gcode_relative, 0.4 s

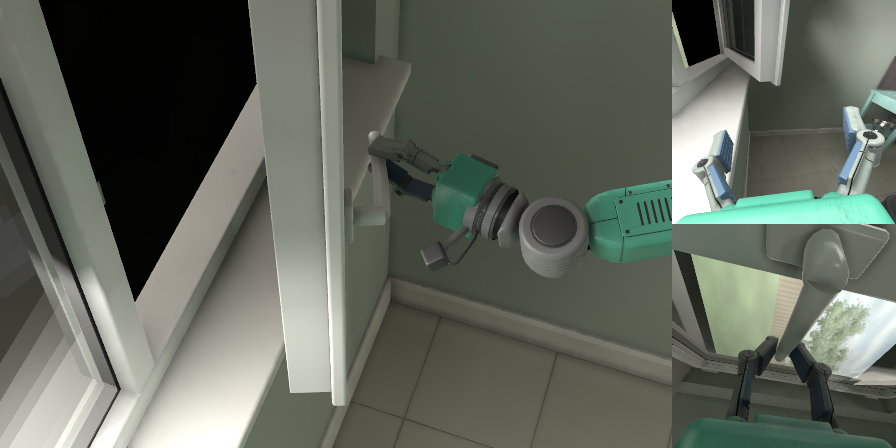R 677 -221 1413, 98 22 -2, 2 0 100, 18. L 548 191 1075, 21 -97 -9, -91 -23 34, 116. Camera 156 350 2355, 42 -40 -81, -71 -71 -1

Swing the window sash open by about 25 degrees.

T1 G91 G1 X-16.6 Y-23.3 Z-0.3 A0.0 B0.0 C2.9 S0.0
T2 G91 G1 X0.1 Y-1.7 Z0.2
